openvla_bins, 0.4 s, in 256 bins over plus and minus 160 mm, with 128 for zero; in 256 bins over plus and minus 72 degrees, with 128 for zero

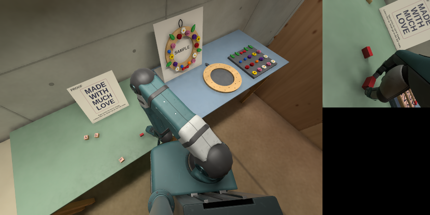R -57 178 951, 11 31 94, -85 -46 25, 14, tips 15 27 124, 15 68 125, 6 43 74. Base. Camera 945, 0 -49 -87

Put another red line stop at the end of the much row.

128 126 124 128 128 128 0 129 136 126 130 120 126 128 128 125 128 128 128
